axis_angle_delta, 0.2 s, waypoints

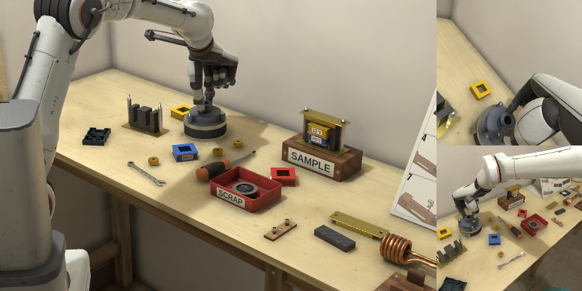R 667 -379 87, 1 0 -100, 90 -44 1, 16, tips 21 40 177, 21 92 178, 10 64 90, -15 60 81, -32 59 73. Base. Camera -1066 -263 799, 90 -8 -43, -8 -100 1

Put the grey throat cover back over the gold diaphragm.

position: 0.0 0.0 0.0; gripper: 2.1; thumb: 0.0 -0.4 0.0; index: 0.0 0.3 0.0; middle: 0.0 0.0 0.0; ring: 0.0 0.0 0.0; little: 0.1 0.0 0.0
base: 0.0 0.0 0.0
